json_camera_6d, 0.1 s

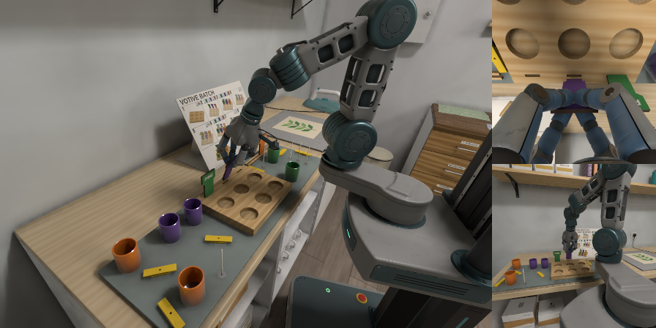R -42 -12 758, -32 70 64, -93 -11 -35, 8, tips 0 -12 157, 13 0 157, 0 15 157, -16 0 157. Camera 520, 5 -85 -52
{"arm": {"position": [-0.042, -0.012, 0.758], "rotation": [0.169, 0.707, -0.686, -0.931, -0.114, -0.347], "gripper": 0.008, "thumb": [0.000, -0.012, 0.157], "index": [0.013, 0.000, 0.157], "middle": [0.000, 0.015, 0.157], "ring": [-0.016, 0.000, 0.157]}}

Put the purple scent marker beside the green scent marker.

{"arm": {"position": [-0.042, -0.008, 0.761], "rotation": [0.159, 0.709, -0.687, -0.930, -0.126, -0.345], "gripper": 0.000, "thumb": [0.000, -0.002, 0.152], "index": [0.000, 0.000, 0.150], "middle": [-0.001, -0.001, 0.149], "ring": [-0.001, 0.000, 0.149]}}
